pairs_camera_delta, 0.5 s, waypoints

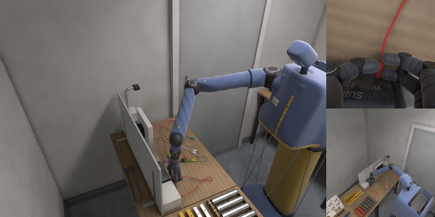R 74 498 1673, -2 84 54, 49 48 -73, 2, tips 0 -13 158, 15 11 159, -15 11 160. Base. Camera 1389, -3 -83 -56

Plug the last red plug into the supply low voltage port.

position x=-10 y=+2 z=-3 rotation rx=-0.6 ry=-0.3 rz=+0.6 grip=-2 thumb thumb_x=+0 thumb_y=+15 thumb_z=-10 index index_x=+0 index_y=-14 index_z=-7 middle middle_x=+0 middle_y=-15 middle_z=-8 | base forward=+0 left=+0 turn_left=+0.0
